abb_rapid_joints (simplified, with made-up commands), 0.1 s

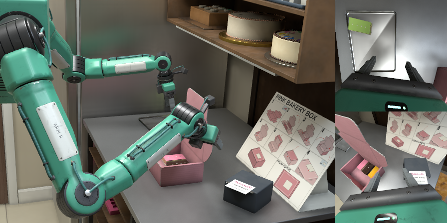R joints 21 30 -25 108 50 -62 -16, 628 -142 201, 53 56 -64, 74 -67 2, 66. L joints 28 40 -21 85 42 -89 14, 641 435 116, 21 1 -98, 3 -100 0, 87. Torso joints 835. Base. Camera 175 -1440 794, 22 91 -34, 97 -22 5
T_ROB_R: MoveAbsJ [21.3,29.5,-25.4,107.5,50.0,-62.5,-16.0], v10, fine, tool0;
T_ROB_R: g_MoveTo 66.0;
T_ROB_L: MoveAbsJ [28.3,40.1,-21.5,85.2,42.2,-88.5,14.4], v10, fine, tool0;
T_ROB_L: g_MoveTo 86.8;
Set_torso [835.4];
Set_base [0.0,0.0,0.0];

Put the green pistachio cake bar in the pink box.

T_ROB_L: MoveAbsJ [33.8,40.1,-21.6,73.4,43.6,-84.7,5.4], v500, fine, tool0;
